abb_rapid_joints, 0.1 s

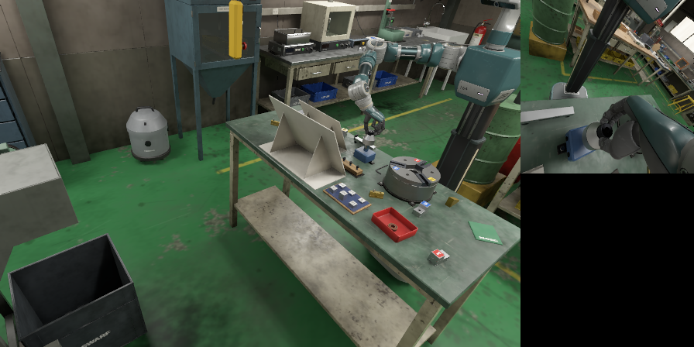R joints 88 44 -107 84 -53 83 70, 469 -158 969, -2 -1 -100, -79 61 1, 20, tips 12 29 124, 24 63 126, 6 65 126, -10 43 56, -22 42 51. Torso joints 782. Base. Camera 1585 725 1618, -42 -70 -58, -88 47 6
MoveAbsJ [87.9,43.9,-107.2,84.3,-53.1,82.9,69.9], vmax, fine, tool0;
g_MoveTo 20.1;
Set_thumb [11.7,28.9,124.4];
Set_index [24.3,62.9,125.7];
Set_middle [6.5,65.0,125.6];
Set_ring [-10.1,42.6,55.9];
Set_little [-21.8,41.7,50.6];
Set_torso [782.4];
Set_base [0.0,0.0,0.0];

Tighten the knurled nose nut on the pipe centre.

MoveAbsJ [87.6,48.0,-106.6,87.5,-52.0,75.2,80.2], vmax, fine, tool0;
g_MoveTo 5.1;
Set_thumb [18.7,43.9,120.5];
Set_index [22.4,54.8,123.3];
Set_middle [5.9,56.2,122.4];
Set_ring [-10.6,42.1,56.4];
Set_little [-21.0,40.9,51.0];
Set_base [0.2,0.0,0.0];
